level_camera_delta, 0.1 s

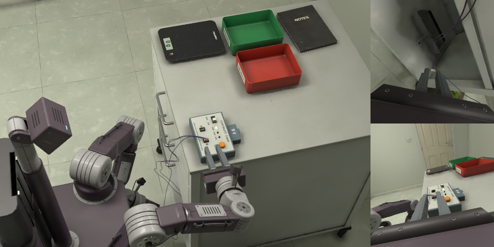R 74 1347 910, -22 24 94, 97 0 23, 23. L -66 1961 1020, 78 62 -2, 49 -64 -59, 19. Camera 2083, 0 80 60, 100 1 0

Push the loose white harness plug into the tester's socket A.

R500500500 L500500500500500500481
